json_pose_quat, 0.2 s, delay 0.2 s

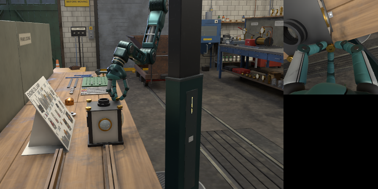R -69 486 186, 0 0 -100, 7 -100 0, 24, tips 0 -20 153, 18 10 152, -18 10 153. Base. Camera -1084 1362 517, 68 -70 -23, -72 -69 -1
{"arm": {"position": [-0.069, 0.486, 0.186], "rotation": [0.002, 0.999, 0.035, -0.001], "gripper": 0.024, "thumb": [0.000, -0.020, 0.153], "index": [0.018, 0.010, 0.152], "middle": [-0.018, 0.010, 0.153]}, "base": [0.000, 0.000, 0.000]}

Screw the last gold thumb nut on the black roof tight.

{"arm": {"rotation": [0.003, 0.965, -0.263, 0.000], "gripper": 0.005, "thumb": [0.000, -0.012, 0.149], "index": [0.008, 0.005, 0.147], "middle": [-0.007, 0.004, 0.147]}}
